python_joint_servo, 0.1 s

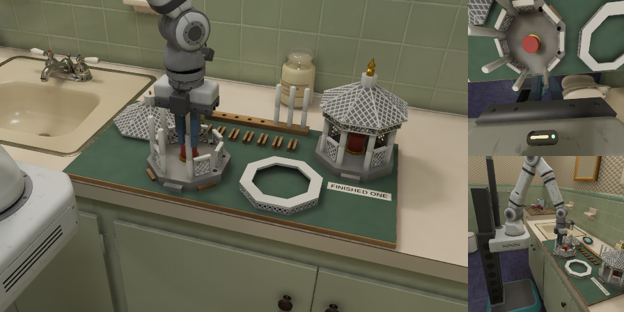R joints 38 20 133 0 27 -41, 356 -228 930, 0 0 -100, 5 -100 0, 16. Torso joints 534. Base. Camera -342 -560 1413, 78 27 -56, 34 -94 2
arm.servo_j([0.659, 0.354, 2.323, 0.005, 0.464, -0.712])
arm.gripper.move(0.016)
torso.move(0.534)
base.move(0.000, 0.000, 0.000)

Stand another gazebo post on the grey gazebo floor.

arm.servo_j([0.659, 0.356, 2.323, 0.006, 0.462, -0.713])
arm.gripper.move(0.025)
